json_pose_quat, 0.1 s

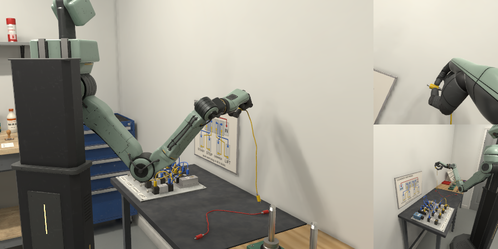R 343 -625 420, 76 -29 -58, 39 -51 77, 1, tips 24 40 129, 24 67 131, 8 54 75, -13 52 67. Base. Camera -1187 -768 651, 95 24 -19, 25 -97 0
{"arm": {"position": [0.343, -0.625, 0.420], "rotation": [0.327, 0.808, 0.372, 0.319], "gripper": 0.001, "thumb": [0.024, 0.040, 0.129], "index": [0.024, 0.067, 0.131], "middle": [0.008, 0.054, 0.075], "ring": [-0.013, 0.052, 0.067]}, "base": [0.000, 0.000, 0.000]}

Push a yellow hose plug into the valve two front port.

{"arm": {"position": [0.356, -0.617, 0.420], "rotation": [0.327, 0.808, 0.373, 0.318], "gripper": 0.000, "thumb": [0.025, 0.048, 0.126], "index": [0.025, 0.061, 0.128], "ring": [-0.013, 0.052, 0.068]}}
